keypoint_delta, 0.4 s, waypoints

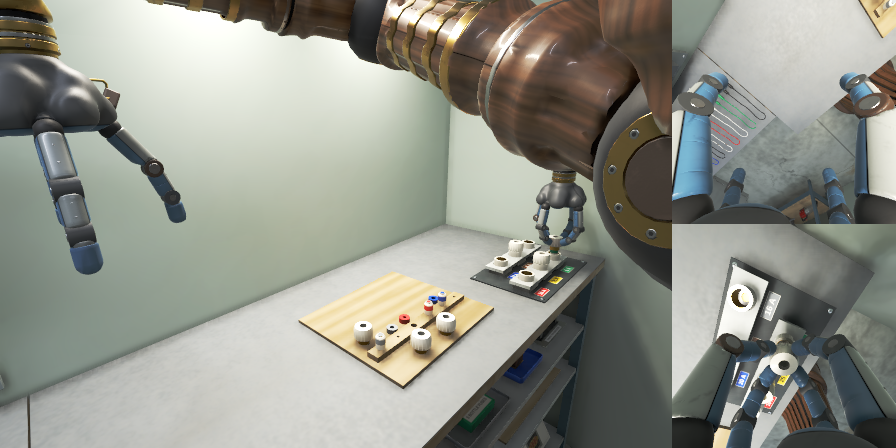R 664 404 1031, 1 100 0, 34 0 -94, 36, tips 0 -29 178, 29 0 177, 0 27 177, -27 0 177. L -302 110 377, 0 100 0, 76 0 65, 195, tips 0 110 179, 110 0 179, 0 -110 179, -110 0 179. Base. Camera 501, -2 30 95, 100 5 0

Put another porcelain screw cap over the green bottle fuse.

R500513500507500487494500514t500509496i485500493m500486493r516501492 L500500500500500500500500500 B500500500
